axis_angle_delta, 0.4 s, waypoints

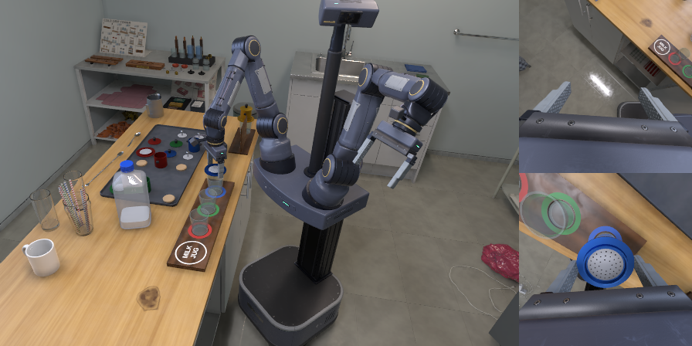R 358 -187 135, 0 -1 -100, -11 -99 1, 88. L 273 458 470, 56 -4 -83, -8 -100 0, 110. Base. Camera 1010 888 992, -52 -63 -57, -80 60 6

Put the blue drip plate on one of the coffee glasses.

right position: 0.0 0.0 -1.4; rotation: 0.72 0.69 0.07 0.2; gripper: 8.6
left position: 0.0 -0.1 0.0; rotation: -0.15 0.99 0.05 0.3
base: 0.0 0.0 0.0
